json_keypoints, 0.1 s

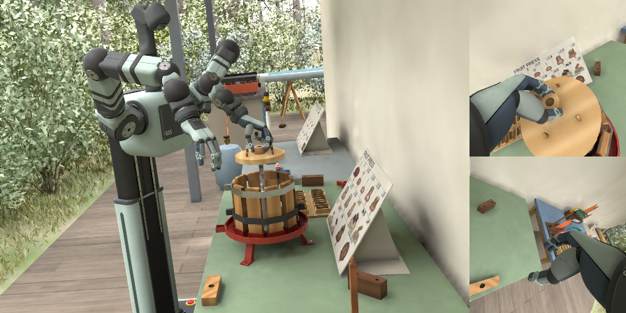R 576 -401 385, 0 0 -100, 92 -39 0, 57, tips 13 4 104, 20 74 105, 5 74 105, -8 34 55. L 519 -55 336, 22 -33 -92, -82 -57 0, 26, tips 13 -19 105, 20 -56 105, 5 -59 105, -9 -37 47. Base. Camera 1293 -1326 686, -55 80 -24, 83 54 -10
{"right": {"points": [575.9, -401.1, 505.1, 540.4, -386.0, 385.1, 611.4, -415.9, 385.1], "thumb": [12.6, 4.1, 104.5], "index": [20.0, 73.7, 105.4], "middle": [5.4, 73.9, 105.2], "ring": [-8.3, 33.8, 55.3]}, "left": {"points": [492.1, -16.2, 446.4, 499.8, -68.4, 336.2, 537.7, -42.0, 336.0], "thumb": [13.3, -18.9, 104.6], "index": [19.8, -56.2, 105.3], "middle": [5.3, -59.1, 105.2], "ring": [-8.6, -36.6, 46.8]}, "base": [0.0, 0.0, 0.000]}

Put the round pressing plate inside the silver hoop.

{"right": {"points": [576.0, -400.9, 505.0, 540.3, -385.8, 385.0, 611.7, -415.9, 385.0], "thumb": [12.6, 3.6, 104.5], "index": [20.2, 73.7, 105.2], "middle": [5.7, 73.7, 105.0], "ring": [-8.8, 33.7, 55.1]}, "left": {"points": [491.7, -15.9, 419.6, 505.6, -63.8, 309.4, 531.2, -45.9, 309.2], "thumb": [14.3, -39.0, 98.6], "index": [18.9, -48.4, 103.1], "middle": [5.0, -46.3, 100.3], "ring": [-8.6, -36.7, 46.9]}}
